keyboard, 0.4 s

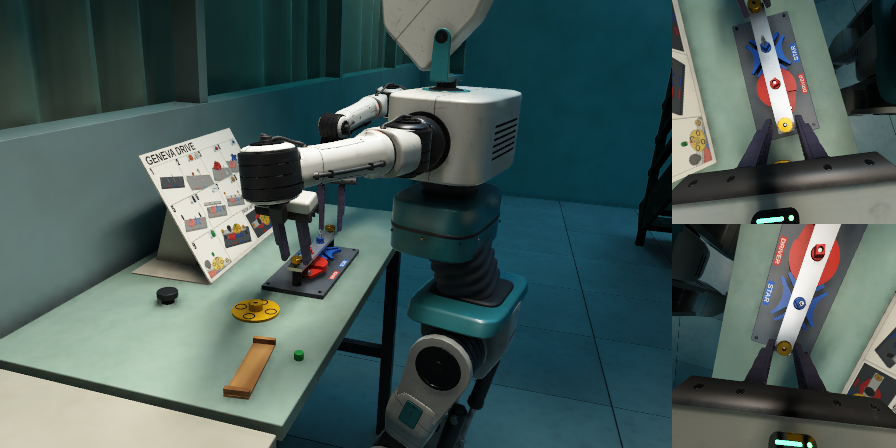R 0 462 1397, 0 100 0, -99 0 12, 35. L -74 459 1166, 14 94 31, 92 0 -40, 42. Base. Camera 541, 1 31 95, 100 -3 0

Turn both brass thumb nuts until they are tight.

R> a1 w1 L> a1 w1 B -2 0 0.0
